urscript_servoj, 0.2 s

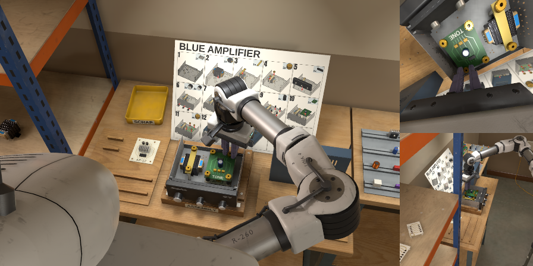R joints 64 103 -99 107 -79 77 59, 717 -93 88, 0 0 -100, 30 95 0, 13. Torso joints 673. Base. Camera 75 -190 961, 61 17 -77, 21 -98 -4
servoj([1.1101, 1.8048, -1.7287, 1.8654, -1.3875, 1.3519, 1.0241])
rq_move(224)
set_torso([0.673])
set_base([0.000, 0.000, 0.0000])

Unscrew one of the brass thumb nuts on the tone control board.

servoj([1.1200, 1.7757, -1.7050, 1.8700, -1.4112, 1.3732, 0.5050])
rq_move(239)
set_base([0.000, 0.000, 0.0001])
